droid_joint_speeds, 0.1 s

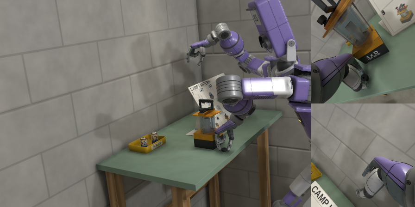R joints 114 79 -36 119 -115 98 -136, 465 -394 381, 32 -11 -94, 89 -30 34, 28, tips 16 17 124, 15 77 126, 6 44 74, -10 40 66. L joints 129 13 -120 133 43 -83 109, 382 -9 16, 6 17 -98, -95 31 0, 9, tips 15 -30 124, 16 -65 125, 6 -44 69, -10 -40 61. Torso joints 388. Base. Camera 588 1597 643, 5 -97 -23, -99 -3 -11

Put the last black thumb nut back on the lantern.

[0.00, 0.00, 0.00, 0.00, 0.00, 0.00, 0.00, 0.71, 0.000, 0.000, 0.000, 0.000, 0.000, 0.000, 0.000, 0.000, 0.000, 0.000, 0.000, 0.000, 0.00, 0.00, 0.00, 0.00, 0.00, 0.00, 0.00, 1.00, 0.000, 0.000, 0.000, 0.000, 0.000, 0.000, 0.000, -0.001, -0.019, 0.000, -0.002, -0.020, 0.000, 0.000, 0.000, 0.00]
